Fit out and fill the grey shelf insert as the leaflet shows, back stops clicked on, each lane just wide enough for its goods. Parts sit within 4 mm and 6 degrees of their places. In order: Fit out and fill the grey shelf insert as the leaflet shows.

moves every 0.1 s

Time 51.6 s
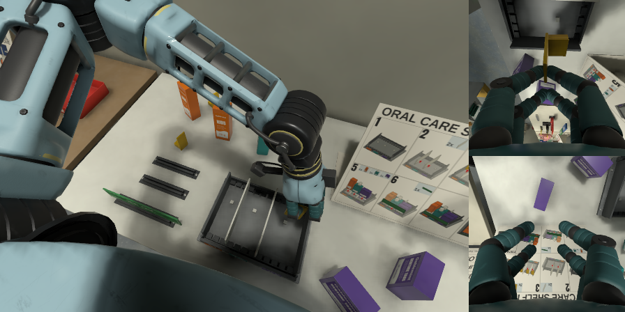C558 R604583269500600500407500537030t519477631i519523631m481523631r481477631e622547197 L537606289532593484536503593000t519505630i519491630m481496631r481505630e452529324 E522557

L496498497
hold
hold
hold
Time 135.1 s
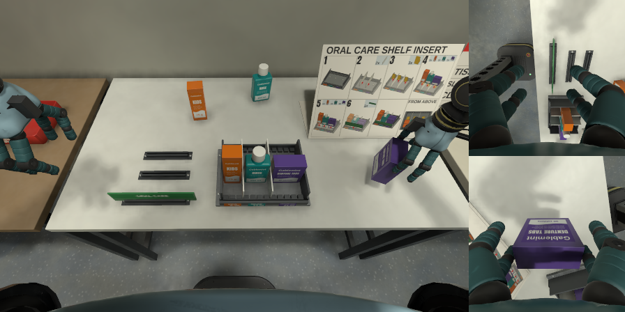C557 R613622329500600501455501411108t519438631i519562632m481552630r481451630e625551255 L418582307500600500501500600058t519537631i519463631m481463631r481537631e373545247 E500557

R445463464500526500500
R441467463500528501500
R437470465500529501500
R434474467499530501500
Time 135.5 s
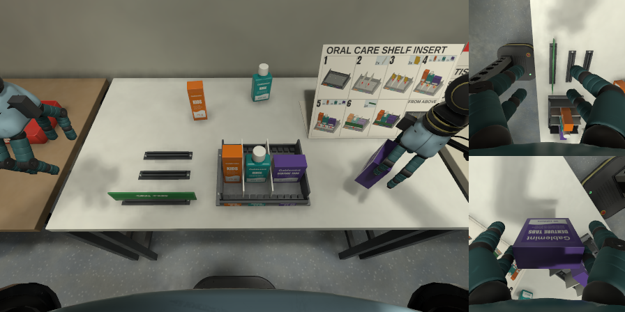C557 R594612318501600502430502428108t519438631i519562632m481552630r481451630e627550248 L418582307500600500501500600058t519537631i519463631m481463631r481537631e373545247 E500557

R431480472499531501500
R428485477499532501500e493492526
R426492483500532501500e489490540
R424497488500531501500e483487551
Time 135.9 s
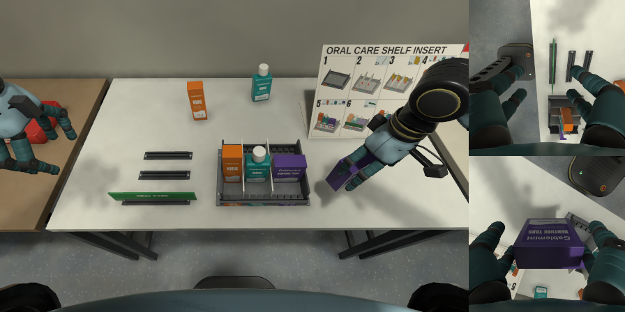C557 R571607311502600502410502457108t519438631i519562632m481552630r481451630e625548255 L418582307500600500501500600058t519537631i519463631m481463631r481537631e373545247 E500557

R423502492500531502500e475486559
R424505495500530502500e469489562
R430509497500528501500e464493560
R439513498500524501500e464497552
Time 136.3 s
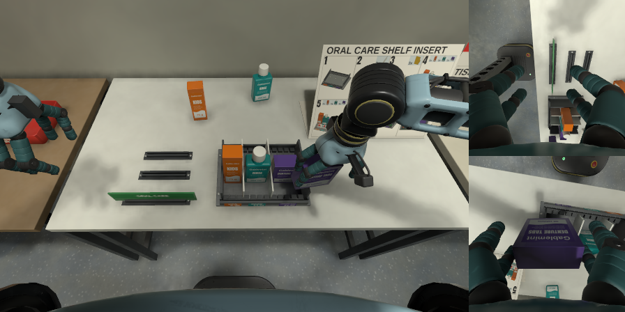C557 R548609310502600502401503488108t519438631i519562632m481552630r481451630e617544274 L418582307500600500501500600058t519537631i519463631m481463631r481537631e373545247 E500557

R458516498500517501500
R477517498
R491513498
R498508498
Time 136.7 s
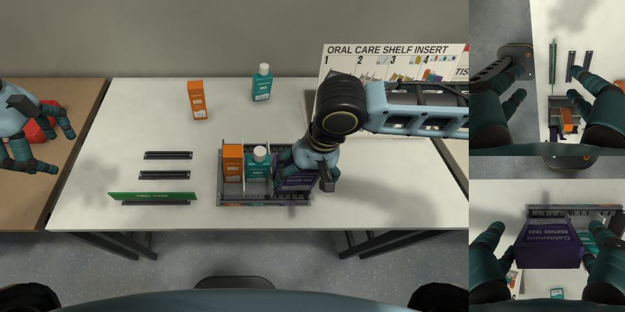C558 R540613310502600501400502499108t519438631i519562632m481552630r481451630e610545283 L418582306500600500501500600058t519537631i519463631m481463631r481537631e374545247 E500557

hold
hold
hold
hold
R500506502501500501500
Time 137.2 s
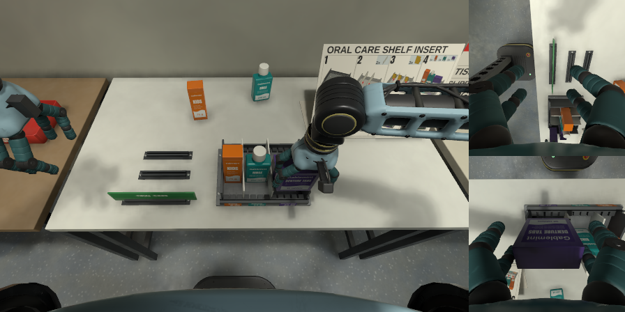C557 R540614310502600501400502499108t519438631i519562632m481552630r481451630e610545283 L418582307500600500501500600058t519537631i519463631m481463631r481537631e374545247 E500557

R500513506501501501500
R500524510
R500530511
R501532510
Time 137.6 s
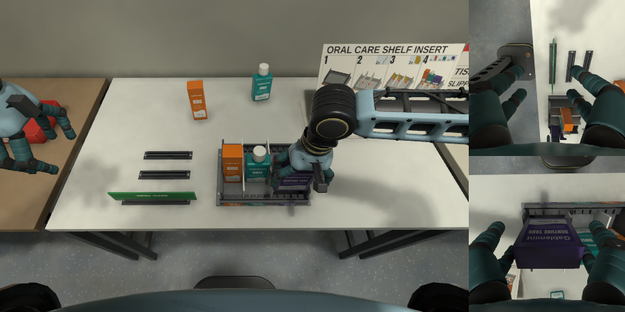C557 R540620313501600502400501500108t519438631i519562632m481552630r481451630e608548285 L418582307500600500501500600058t519537631i519463631m481463631r481537631e373545247 E500557

R501530507
R501525503
R501521500
R501517499
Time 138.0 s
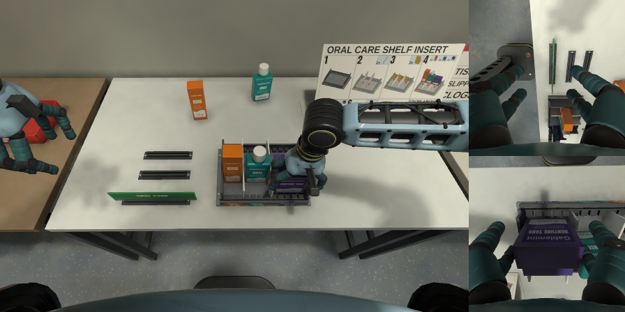C558 R540629315501600502400501500108t519438631i519562632m481552630r481451630e607552286 L418582306500600500501500600058t519537631i519463631m481463631r481537631e373545247 E500557

R500514499
R500509499
hold
hold
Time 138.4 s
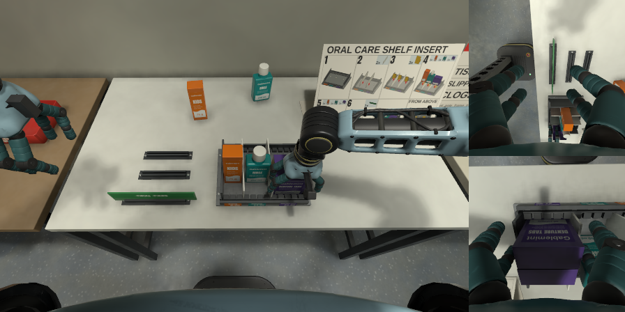C558 R540633315501600502400501500108t519438631i519562632m481552630r481451630e606553287 L418582307500600500501500600058t519537631i519463631m481463631r481537631e373545247 E500557

hold
R501500499
hold
Rm500505501r500494501
hold
Rr500494500
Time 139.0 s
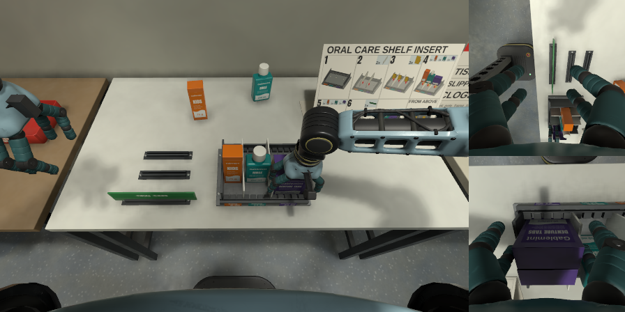C557 R540633315501600502400501500108t519438631i519562632m481555631r481448631e607553287 L418582307500600500501500600058t519537631i519463631m481463631r481537631e374545247 E500557

Rm500506500r500493500
Rr500494500
Rm500503500r500495500
hold
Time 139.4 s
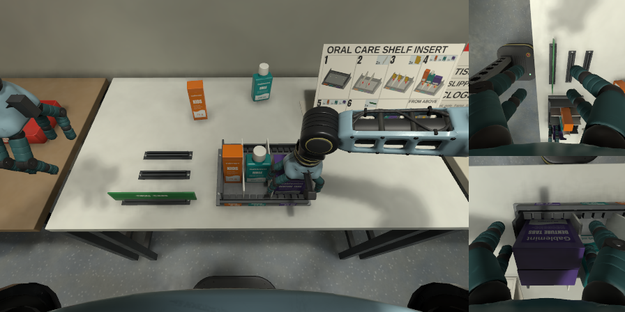C557 R540633315501600502400501500108t519438631i519562632m481561631r481440631e607553287 L418582307500600500501500600058t519537631i519463631m481463631r481537631e374545247 E500557

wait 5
R501500499
hold
hold
R501492499 L505501505500504500500
R502482498 L510504512500509500500e504484514
R506467498 L519509525500517500500e508473526
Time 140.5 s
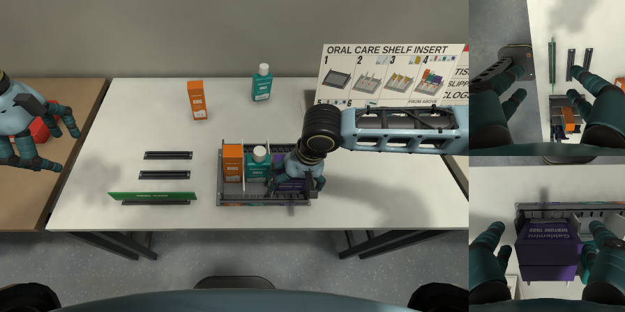C557 R540631315501600502400501500108t519438631i519562632m481561631r481440631e607553286 L419583308500600499505501600058t519537631i519463631m481463631r481537631e374543249 E500557

R513456497 L527513535501524500500e514465536
R525450494 L533516544501530500500e521465547
R537448491499500500500 L538518550501533500500
R546449489 L540519553501535499500
